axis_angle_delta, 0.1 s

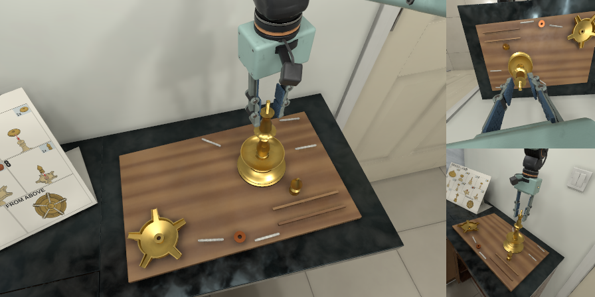R 563 5 222, 1 0 -100, -27 96 0, 38. Base. Camera 206 119 657, 55 -4 -83, -14 -99 -5

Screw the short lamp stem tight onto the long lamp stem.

position: 0.0 -0.1 0.0; rotation: 0.00 0.00 1.00 28.5
base: 0.0 0.0 0.0
